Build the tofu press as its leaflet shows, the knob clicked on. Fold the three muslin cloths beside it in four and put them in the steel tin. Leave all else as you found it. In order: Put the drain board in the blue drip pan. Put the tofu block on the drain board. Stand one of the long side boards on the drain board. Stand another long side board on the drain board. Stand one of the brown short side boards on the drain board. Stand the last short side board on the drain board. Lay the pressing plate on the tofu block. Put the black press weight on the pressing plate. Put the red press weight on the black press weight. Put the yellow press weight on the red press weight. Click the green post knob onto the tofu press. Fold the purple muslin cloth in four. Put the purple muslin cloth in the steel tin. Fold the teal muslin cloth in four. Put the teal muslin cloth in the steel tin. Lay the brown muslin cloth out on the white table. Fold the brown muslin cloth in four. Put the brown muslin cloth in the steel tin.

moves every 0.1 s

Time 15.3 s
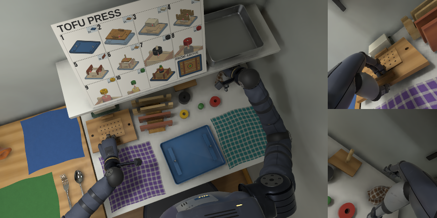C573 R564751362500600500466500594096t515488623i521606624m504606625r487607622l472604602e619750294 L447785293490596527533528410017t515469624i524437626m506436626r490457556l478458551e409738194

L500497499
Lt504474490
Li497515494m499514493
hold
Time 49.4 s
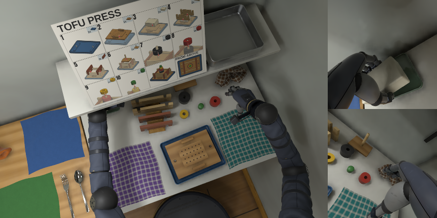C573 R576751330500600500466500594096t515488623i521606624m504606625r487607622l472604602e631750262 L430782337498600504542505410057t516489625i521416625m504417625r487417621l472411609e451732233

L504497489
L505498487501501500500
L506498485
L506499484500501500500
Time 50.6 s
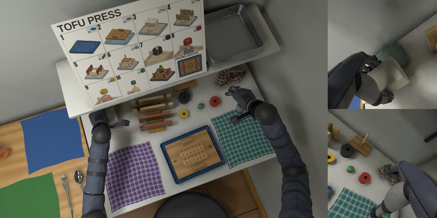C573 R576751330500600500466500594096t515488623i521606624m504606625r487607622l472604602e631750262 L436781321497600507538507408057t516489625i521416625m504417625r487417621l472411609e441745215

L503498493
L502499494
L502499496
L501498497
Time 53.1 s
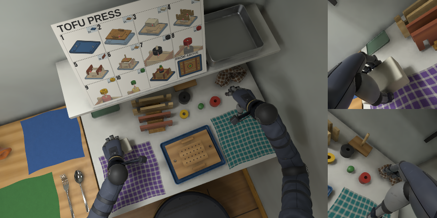C573 R576751330500600500466500594096t515488623i521606624m504606625r487607622l472604602e631750262 L455778285497600508537508407057t516489625i521416625m504417625r487417621l472411609e433752187

L522497485
L523497487
L525498490
L527498493
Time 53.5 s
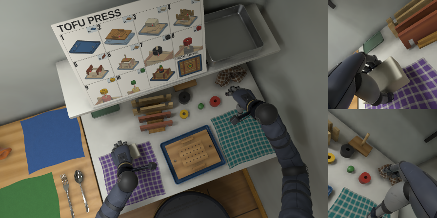C573 R576751329500600500466500594096t515488623i521606624m504606625r487607622l472604602e631750262 L465778279497600507537508407057t516489625i521416625m504417625r488418621l472411609e436755186

L528498495
L529498497
L530498500
L531498502500501500500e515506516
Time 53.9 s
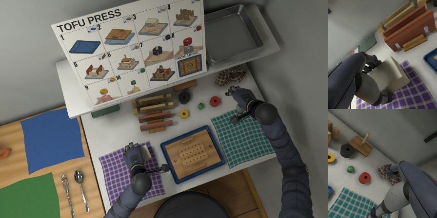C573 R576751329500600500466500594096t515488623i521606624m504606625r487607622l472604602e631750262 L476777278497600507537508408057t516489625i521416625m504417625r488418621l472411609e442759191

L532498502e516506517
L532498502e519507517
L532498502e521507517
L532498503e521506517
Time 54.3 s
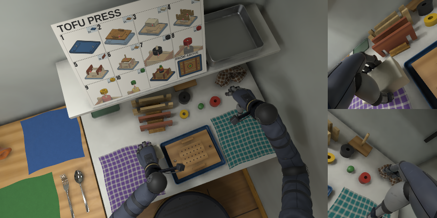C573 R576751330500600500466500594096t515488623i521606624m504606625r487607622l472604602e631750262 L491777279497600508536508407057t516489625i521416625m504417625r488418621l472411609e450762198

L532499503
L532499502500501499500t501482498
L532498502
L532498502500501500500
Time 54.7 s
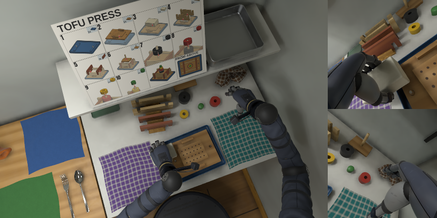C573 R576751330500600500466500594096t515488623i521606624m504606625r487607622l472604602e631750262 L505777281498600507536508407057t516489625i521416625m504417625r488418621l472411609e460765205

L531498503
L531498503
L530498502e521500514
L528498502e519499513
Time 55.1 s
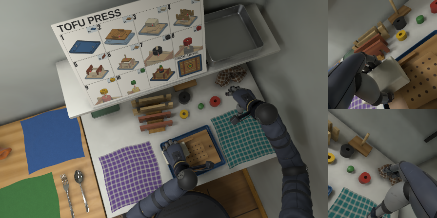C573 R576751330500600500466500594096t515488623i521606624m504606625r487607622l472604602e631750262 L518777282497600507535508407057t516489625i521416625m504417625r488418622l472411609e470765211

L525499502
L523498501
L520498501
L518498501500501500500
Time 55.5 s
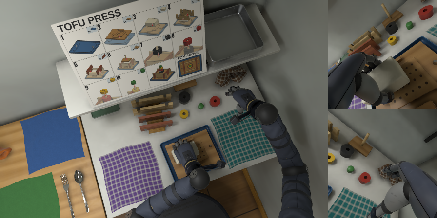C573 R576751330500600500466500594096t515488623i521606624m504606625r487607622l472604602e631750262 L528777283497600507535508407057t516489625i521416625m504417625r488418622l472411609e478765215

L516499501
L514499501
L512498501e506496507
L510498500e502494509
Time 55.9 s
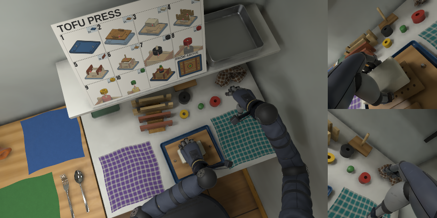C573 R576751330500600500466500594096t515488623i521606624m504606625r487607622l472604602e631750262 L535777284497600507535508406057t516489625i521416625m504417625r488418622l472411609e483764217

L507499500e500494508
L505499500e499495507
Le499497504
hold
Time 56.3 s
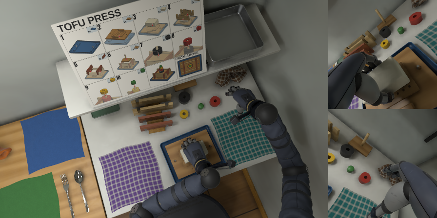C573 R576751330500600500466500594096t515488623i521606624m504606625r487607622l472604602e631750262 L537777284497600507535508407057t516489625i521416625m504417625r488418622l472411609e482762220

hold
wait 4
L500502499t499482497i500509500m500503500e496498501
L500504499e493497503
L500505500500501500500e493497503
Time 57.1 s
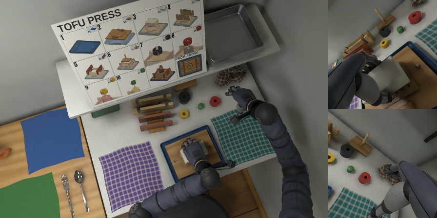C573 R576751330500600500466500594096t515488623i521606624m504606625r487607622l472604602e631750262 L537778283497600507534508406057t516489625i522416626m504416625r488418622l472411609e481762220

L500505500e493497503
L500506499500501500500
L500505499
L500504499
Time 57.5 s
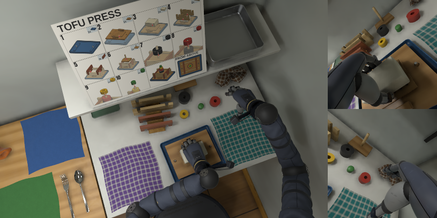C573 R576751330500600500466500594096t515488623i521606624m504606625r487607622l472604602e631750262 L537780283497600507533508406057t516488624i522416626m504416625r488418622l472411609e479761220

L500502499
L500501499
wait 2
L500502500t500487499i500507500r500503500
Lt500496500i500502500m500501500r500501500
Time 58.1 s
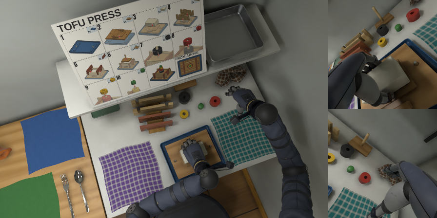C573 R576751329500600500466500594096t515488623i521606624m504606625r487607622l472604602e631750262 L537781283497600508533508406057t516489624i522416626m504417625r488418622l472411609e479762220

Lt500501500i500499500m500499500r500499500l500499500
L500501499499501500500t500502500i500498500m500497500r500498500l500498499
Lm500499500l500499500
Lt500501500i500498500m500498500r500498500l500498499
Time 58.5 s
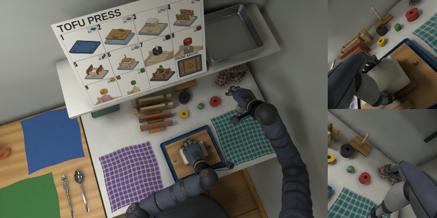C573 R576751329500600500466500594096t515488623i521606624m504606625r487607622l472604602e631750262 L537782283497600507532508406065t516492624i522412626m504413625r488414622l472409608e479762220

Lt500502500i500497500m500497500r500497500
L500500500t500502500m500497500r500497500
Lt499506500i500496500m500495500r500495500l500499500
Lt499504500m500498500
Lt499505500i500496500m500497500r500495500l500496499
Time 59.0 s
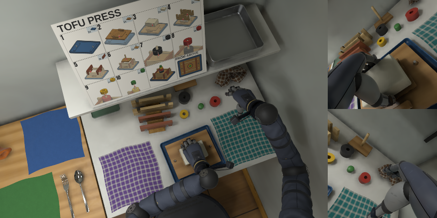C573 R576751329500600500466500594096t515488623i521606624m504606625r487607622l472604602e631750262 L537782283497600507532508406074t516497624i522408626m504409625r488409622l472407608e479762220

Ll501496498
Lt499504500i499496500m500496500r500496500l501495498
Lr500497500
Lt500504500i500496500m500495500r500496500l499493497
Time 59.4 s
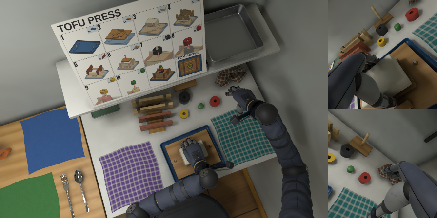C573 R576751329500600500466500594096t515488623i521606624m504606625r487607622l472604602e631750262 L537782283497600507532508406082t515501624i521403626m504405625r488405622l473403606e479762220

Lt500503500i500497500r500496500l499497499
Ll500499500
Lr500499500
Lt500505500i500498500m500497500r500497500l500499500
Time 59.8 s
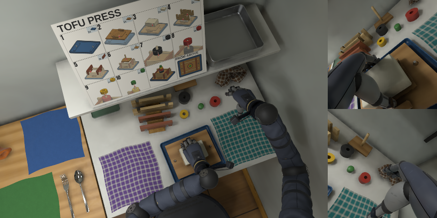C573 R576751329500600500466500594096t515488623i521606624m504606625r487607622l472604602e631750262 L537782283497600507532508406087t515503625i521400625m504402625r488401622l473402606e479762220

Li500499500
Lt500506499r500498500
Li500501500
L500500499t500506498
Lt500507498
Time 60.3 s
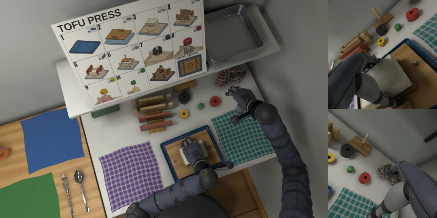C573 R576751330500600500466500594096t515488623i521606624m504606625r487607622l472604602e631750262 L537782283497600507533508406090t515504625i521400625m504400625r488399622l472400604e479761220

hold
Lt500507498
Lt500507498
Lt500507498
L500495498t500508498
L500490498
L501484499
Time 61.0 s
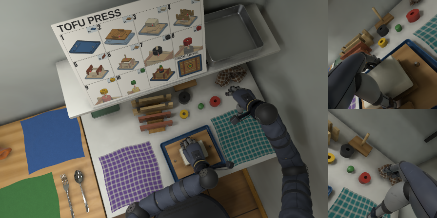C573 R576751330500600500466500594096t515488623i521606624m504606625r487607622l472604602e631750262 L537780283497600507532508406094t515508624i521400625m504400625r488399622l472400604e479761220

L500481500t500502499
L499480501t500496501e501492510
L498481502499500500500t500495501e496488514
L494482505497500499500e492484516
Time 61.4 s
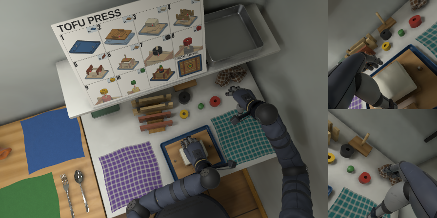C573 R576751329500600500466500594096t515488623i521606624m504606625r487607622l472604602e631750262 L537772284497600507532507406094t515509624i521400625m504400625r488399622l472400604e479758225

L491484507495501498500t500498501e492486513
L491488507495501498500
L494492505496501499500
L497495503
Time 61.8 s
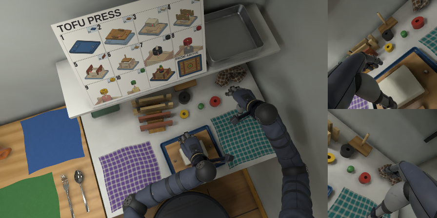C573 R576751329500600500466500594096t515488623i521606624m504606625r487607622l472604602e631750262 L534766286500600500531500405092t515507625i521400625m504400625r488399622l472400604e477753229

hold
hold
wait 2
Lt500501500i501498500m501499500r500508500l500501501
Lt500503499i502496499m501497500r500536493l502520505
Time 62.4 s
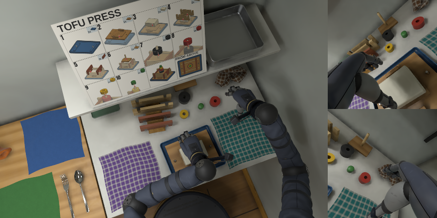C573 R576751329500600500466500594096t515488623i521606624m504606625r487607622l472604602e631750262 L533766286500600500531500405093t515507625i521399625m504399625r488401622l472400605e477753229

Lt500505499i502496499m502495500r501556471l506550496
Li502497499m502495500r502548452l507559469
Lt500503499r502525453l504538452
Lr500506474l501513462
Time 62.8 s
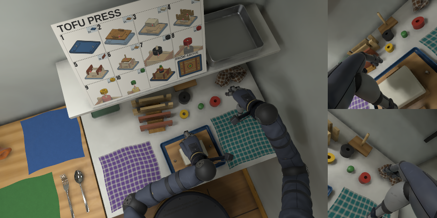C573 R576751329500600500466500594096t515488623i521606624m504606625r487607622l472604602e631750262 L533766286500600500531500405096t515512623i524395624m506394625r490460572l479462570e477753229

Lr501501491l500499482
Lr500499497
Lt500498501i500501501m500501500r501499498l501499497
L499500501t500486501i500512501m500509500
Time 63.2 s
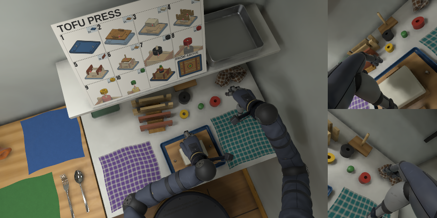C573 R576751329500600500466500594096t515488623i521606624m504606625r487607622l472604602e631750262 L533766286500600500531500405096t515511623i524395625m506394625r490459567l479461560e477753229

L497500503t500484501i500515501m500512500
L495500505t500487501m500512500
L494501507500501500500i500509499m500512500
L493501510i500511500m500512500
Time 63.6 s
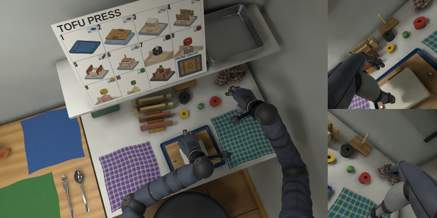C573 R576751329500600500466500594096t515488623i521606624m504606625r487607622l472604602e631750262 L532766288500600500531500405071t515495627i524411625m506408625r490459566l479461560e475753229

L491500512t500500498i500512500m500512500
L489500514500501500500t500494499i500512500m500512500
L487501516t500491500i500512500m500512500
L485501518500501500500t500490500i500511500m500512500
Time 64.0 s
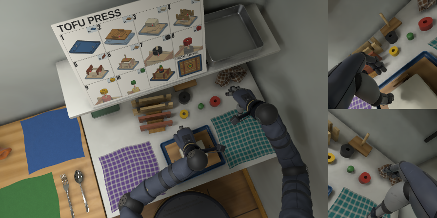C573 R576751329500600500466500594096t515488623i521606624m504606625r487607622l472604602e631750262 L526767295500600500529500404048t515489625i524428625m506426625r490459566l479461560e473751230

L484501519t500489500i500505500m500505500
L485501519500501500500t500490500i500503500m500505500
L485500519t500489500
L485500519501501500500t500498499i500503499m500504499r500500499e491492503
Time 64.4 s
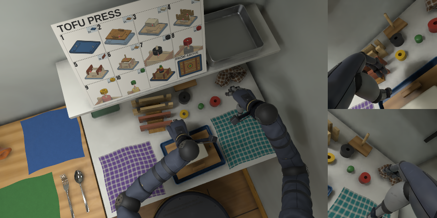C573 R576751329500600500466500594096t515488623i521606624m504606625r487607622l472604602e631750262 L520767304500600499528499404030t515477625i524432625m506432626r490459566l479461560e470749231

L485501519t501492498i499506499m500506498r500500498l500500498
L484501519501501500500t500497500i500501500m500501500r499500500l500501500
L485501519t501491499i500502500m500503500r500500499l500500499
L485501519500501499500t499500501i500497501m500497501r500500501l500500501
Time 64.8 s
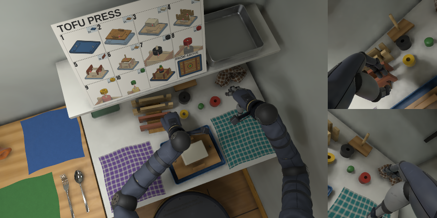C573 R576751329500600500466500594096t515488623i521606624m504606625r487607622l472604602e631750262 L513767312500600500527500404021t516471624i524436625m506435625r490460565l479461559e467746232

L485501519
L485500519500501500500
L485501519
L485501519501502500500t500501500
